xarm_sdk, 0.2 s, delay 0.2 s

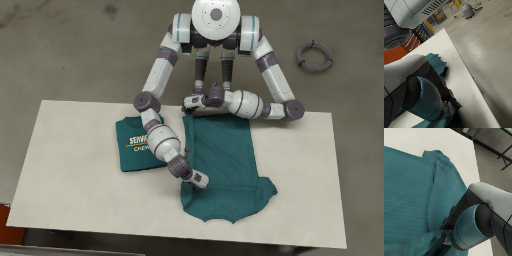R 934 -51 940, -6 -17 -98, 33 93 -18, 0, tips 21 48 154, 31 63 155, 6 61 154. L 484 -126 876, 2 -16 -99, -5 99 -16, 0, tips 20 -49 154, 31 -63 155, 7 -63 154. Base. Camera 1399 15 2638, -41 -6 -91, -8 100 -3
right.set_servo_cartesian([934.1, -51.1, 939.7, -169.4, -0.1, 160.7])
right.set_gripper_position(0)
right.move_thumb(21.1, 48.0, 154.0)
right.move_index(31.2, 62.6, 155.0)
right.move_middle(6.5, 61.2, 153.7)
left.set_servo_cartesian([483.7, -125.5, 876.5, -170.6, 0.4, -177.0])
left.set_gripper_position(0)
left.move_thumb(19.7, -48.9, 153.8)
left.move_index(30.7, -62.8, 155.0)
left.move_middle(6.6, -63.1, 154.2)
base.move(0.0, 0.0, 0.0)

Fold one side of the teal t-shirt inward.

right.set_servo_cartesian([932.4, 6.7, 919.7, -166.6, 0.0, 159.7])
right.move_thumb(25.3, 82.8, 138.6)
right.move_index(28.0, 39.6, 144.5)
right.move_middle(6.9, 52.2, 148.8)
left.set_servo_cartesian([483.8, -101.1, 870.0, -168.7, 0.3, -176.5])
left.move_thumb(25.2, -83.5, 138.6)
left.move_index(28.2, -40.1, 144.4)
left.move_middle(6.9, -54.0, 149.5)
